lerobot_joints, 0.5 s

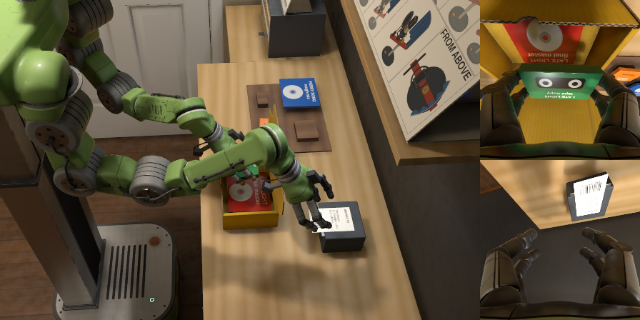R joints 9 1 67 60 140 114 56, 652 -304 232, 56 -14 -82, 25 97 0, 70, tips 18 -43 147, 18 42 147, -18 42 147, -18 -42 147. L joints -42 -25 68 72 123 108 93, 490 -44 111, 56 1 -83, 0 100 1, 105, tips 18 61 148, 18 -60 147, -18 -60 147, -18 60 147. Torso joints 708. Base. Camera 402 -987 1249, 5 64 -77, 100 -7 1
{"right_j1.pos": 9.3, "right_j2.pos": 1.4, "right_j3.pos": 67.2, "right_j4.pos": 59.6, "right_j5.pos": 139.5, "right_j6.pos": 114.0, "right_j7.pos": 56.3, "right_grip.pos": 55, "right_thumb_x.pos": 18.4, "right_thumb_y.pos": -43.3, "right_thumb_z.pos": 146.8, "right_index_x.pos": 18.4, "right_index_y.pos": 42.5, "right_index_z.pos": 146.8, "right_middle_x.pos": -18.4, "right_middle_y.pos": 42.5, "right_middle_z.pos": 146.8, "right_ring_x.pos": -18.4, "right_ring_y.pos": -42.4, "right_ring_z.pos": 146.8, "left_j1.pos": -42.2, "left_j2.pos": -25.2, "left_j3.pos": 68.1, "left_j4.pos": 72.3, "left_j5.pos": 123.2, "left_j6.pos": 107.7, "left_j7.pos": 92.9, "left_grip.pos": 83, "left_thumb_x.pos": 18.4, "left_thumb_y.pos": 61.0, "left_thumb_z.pos": 147.6, "left_index_x.pos": 18.4, "left_index_y.pos": -59.6, "left_index_z.pos": 147.1, "left_middle_x.pos": -18.4, "left_middle_y.pos": -60.0, "left_middle_z.pos": 147.3, "left_ring_x.pos": -18.4, "left_ring_y.pos": 60.0, "left_ring_z.pos": 146.8, "t1.pos": 707.6, "forward.pos": 0.0, "left.pos": 0.0, "turn_left.pos": 0.0}

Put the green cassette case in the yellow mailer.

{"right_j1.pos": 9.3, "right_j2.pos": 1.3, "right_j3.pos": 67.3, "right_j4.pos": 59.7, "right_j5.pos": 139.5, "right_j6.pos": 114.1, "right_j7.pos": 56.2, "right_grip.pos": 55, "right_thumb_x.pos": 18.4, "right_thumb_y.pos": -43.1, "right_thumb_z.pos": 146.8, "right_index_x.pos": 18.4, "right_index_y.pos": 42.8, "right_index_z.pos": 146.8, "right_middle_x.pos": -18.4, "right_middle_y.pos": 42.8, "right_middle_z.pos": 146.8, "right_ring_x.pos": -18.4, "right_ring_y.pos": -42.8, "right_ring_z.pos": 146.8, "left_j1.pos": -44.4, "left_j2.pos": -19.1, "left_j3.pos": 67.1, "left_j4.pos": 66.6, "left_j5.pos": 122.8, "left_j6.pos": 111.0, "left_j7.pos": 93.1, "left_grip.pos": 71, "left_thumb_x.pos": 18.4, "left_thumb_y.pos": 53.5, "left_thumb_z.pos": 148.7, "left_index_x.pos": 18.4, "left_index_y.pos": -44.0, "left_index_z.pos": 148.8, "left_middle_x.pos": -18.4, "left_middle_y.pos": -44.8, "left_middle_z.pos": 149.1, "left_ring_x.pos": -18.4, "left_ring_y.pos": 42.4, "left_ring_z.pos": 148.6, "t1.pos": 707.6, "forward.pos": 0.0, "left.pos": -0.1, "turn_left.pos": 0.0}
